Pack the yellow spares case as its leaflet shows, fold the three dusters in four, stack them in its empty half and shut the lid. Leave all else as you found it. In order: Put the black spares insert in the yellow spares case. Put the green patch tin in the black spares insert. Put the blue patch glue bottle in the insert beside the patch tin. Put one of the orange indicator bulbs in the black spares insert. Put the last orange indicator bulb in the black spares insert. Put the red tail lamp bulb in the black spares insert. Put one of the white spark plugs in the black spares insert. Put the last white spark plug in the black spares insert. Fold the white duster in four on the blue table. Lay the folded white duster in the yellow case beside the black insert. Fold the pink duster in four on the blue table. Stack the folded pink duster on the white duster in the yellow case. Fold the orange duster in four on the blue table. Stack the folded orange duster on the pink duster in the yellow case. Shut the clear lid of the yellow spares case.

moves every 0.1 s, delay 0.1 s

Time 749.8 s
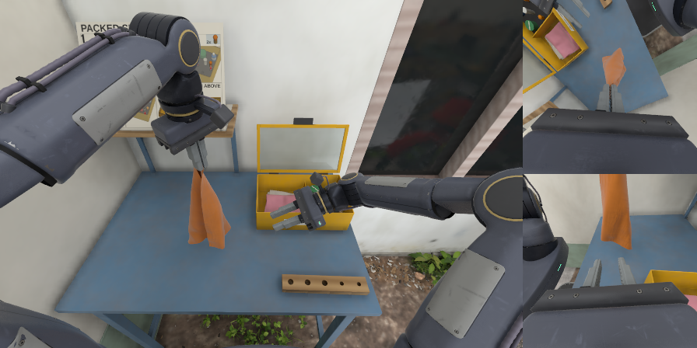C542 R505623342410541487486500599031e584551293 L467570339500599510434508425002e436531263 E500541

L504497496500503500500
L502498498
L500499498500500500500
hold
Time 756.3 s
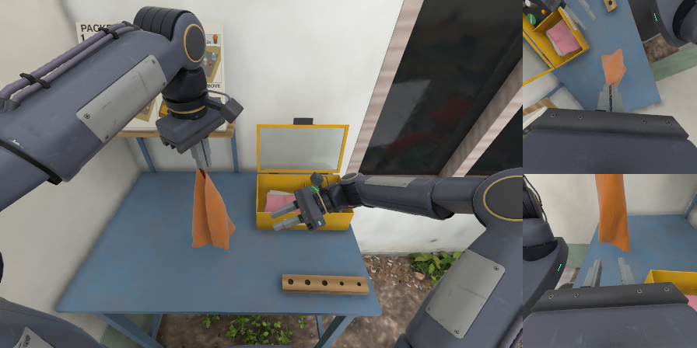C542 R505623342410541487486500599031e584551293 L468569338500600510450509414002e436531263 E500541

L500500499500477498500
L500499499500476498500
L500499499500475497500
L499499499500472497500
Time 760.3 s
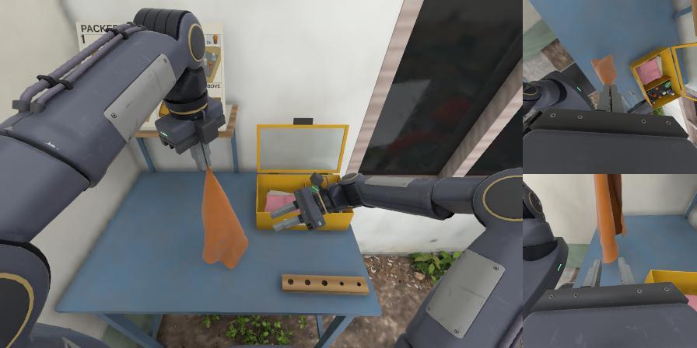C542 R505623342410541487486500599031e584551293 L468569338500600510559492580002e448529259 E500541

hold
hold
hold
hold
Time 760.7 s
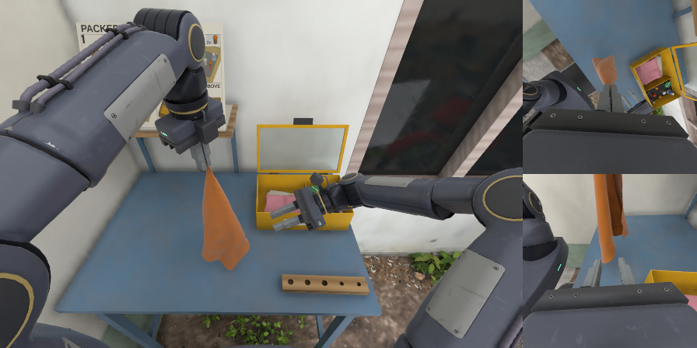C542 R505623342410541487486500599031e584551293 L468569338500600510559492580002e448529259 E500541

hold
hold
hold
hold
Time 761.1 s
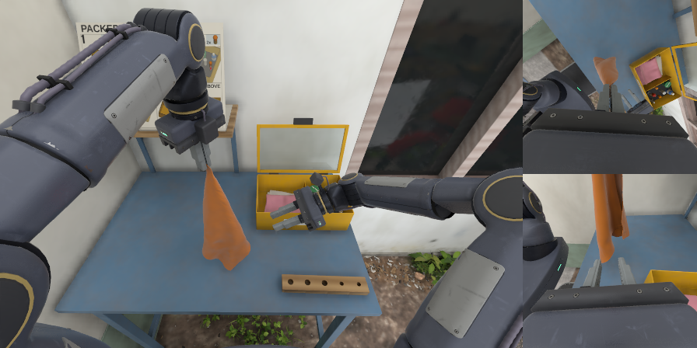C542 R505623342410541487486500599031e584551293 L468569338500600510559492580002e448529259 E500541

hold
hold
hold
hold
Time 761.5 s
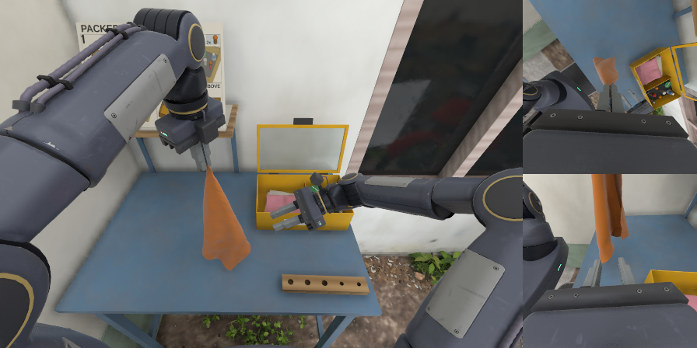C542 R505623342410541487486500599031e584551293 L468569338500600510559492580002e448529259 E500541

hold
hold
hold
hold
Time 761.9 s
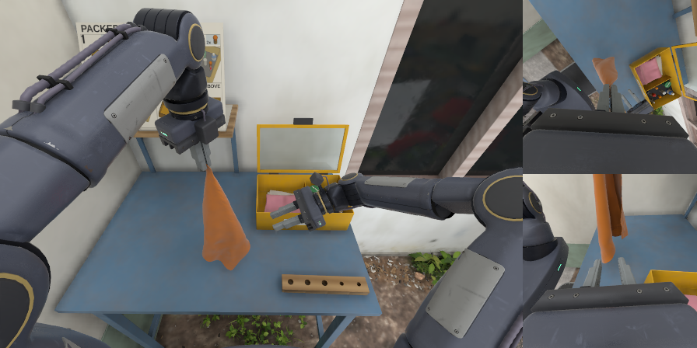C542 R505623342410541487486500599031e584551293 L468569338500600510559492580002e448529259 E500541

hold
hold
hold
hold
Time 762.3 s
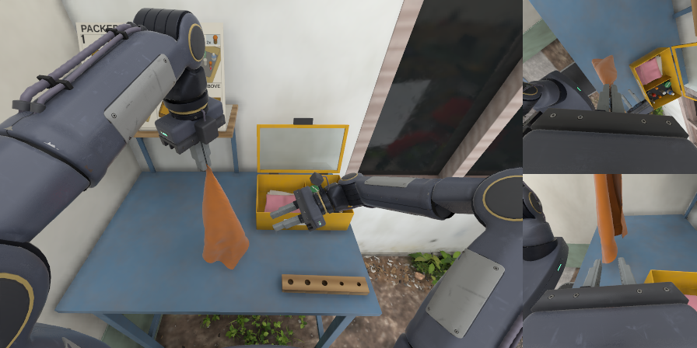C542 R505623342410541487486500599031e584551293 L468569338500600510559492580002e448529259 E500541

hold
hold
hold
hold
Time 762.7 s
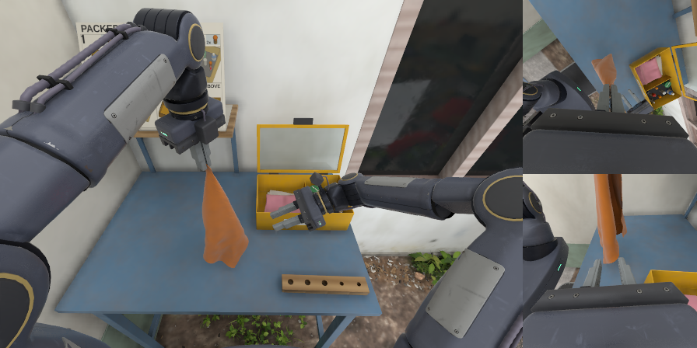C542 R505623342410541487486500599031e584551293 L468569338500600510559492580002e448529259 E500541

hold
hold
hold
hold
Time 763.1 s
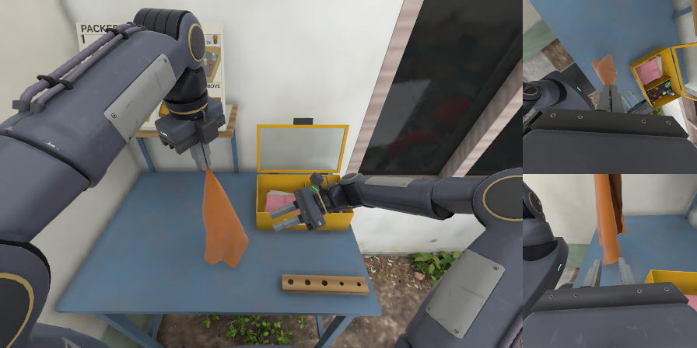C542 R505623342410541487486500599031e584551293 L468569338500600510559492580002e448529259 E500541

hold
R496500501
R491500504500499500497
R485500507500498500500
R482500508500497500500 L500499499
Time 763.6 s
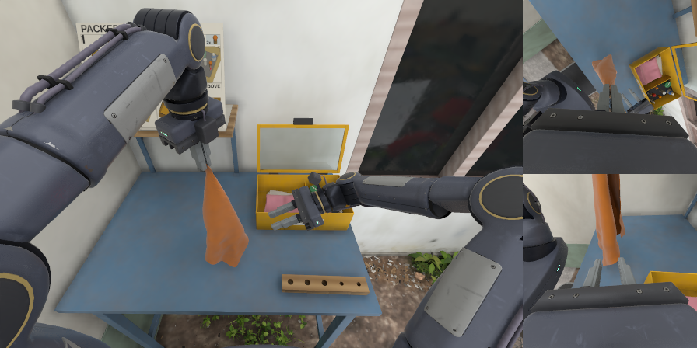C542 R503623344410541486484501599031e582552296 L468569338500600510559492580002e448529259 E500541

R481499508
R481499509500498501500e488506514
R481500509501497500500
R480500509501497500497
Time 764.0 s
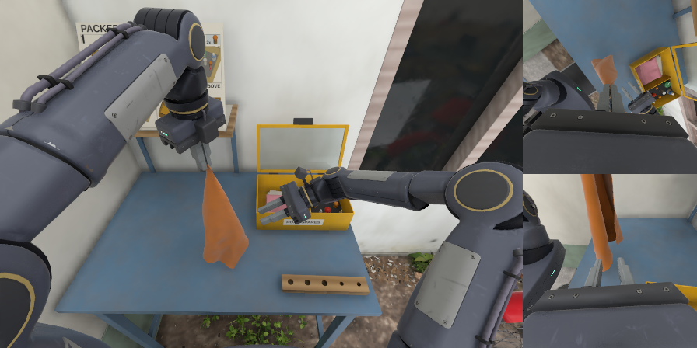C542 R495623348410540482480500598028e577555302 L468569338500599510559492580002e448529259 E500541

R481500509500498500500
R482500509500498500500
R486500507
R491499504500499500500
